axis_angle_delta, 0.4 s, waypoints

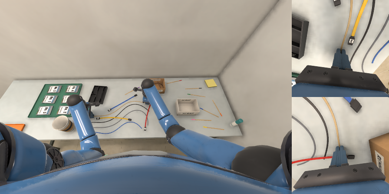R 515 -3 812, 0 0 -100, 99 -17 0, 1. L 402 391 812, 1 -1 -100, -99 -17 0, 3. Base. Camera 97 1 1596, 51 1 -86, 2 -100 0

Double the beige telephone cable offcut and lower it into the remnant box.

right position: 0.0 0.1 0.5; rotation: 0.00 -0.38 0.92 1.1; gripper: 0.0
left position: 0.1 -0.1 0.6; rotation: -0.03 -0.04 -1.00 1.0; gripper: 0.0
base: 0.0 0.0 0.0
